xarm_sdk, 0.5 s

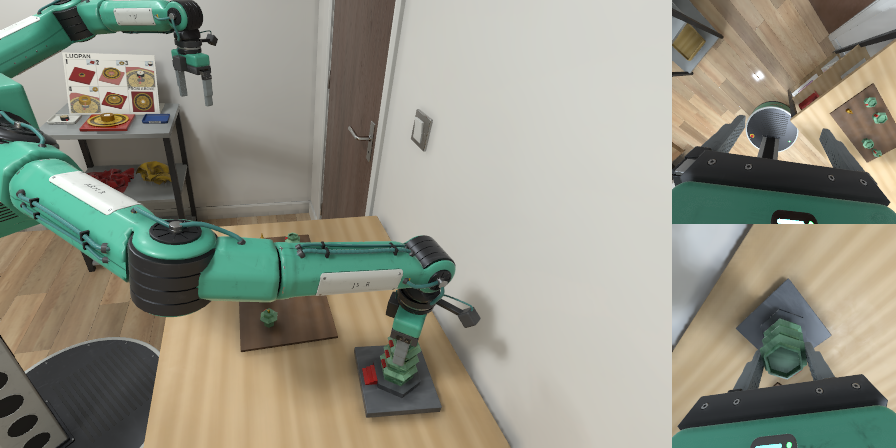R 405 -867 118, 1 0 -100, -97 -24 0, 57. L 577 -28 368, 0 0 -100, 0 -100 0, 110. Base. Camera -62 -1004 706, 68 47 -57, 61 -79 7
right.set_servo_cartesian([404.5, -867.2, 118.2, -179.7, -0.3, -76.3])
right.set_gripper_position(443)
left.set_servo_cartesian([577.3, -27.9, 367.5, -179.9, 0.1, 0.0])
left.set_gripper_position(850)
base.move(0.0, 0.0, 0.0)

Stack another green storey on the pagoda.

right.set_servo_cartesian([403.9, -867.0, 116.6, -180.3, -0.3, -76.3])
right.set_gripper_position(559)
left.set_servo_cartesian([577.3, -28.3, 367.4, -180.0, 0.1, 0.0])
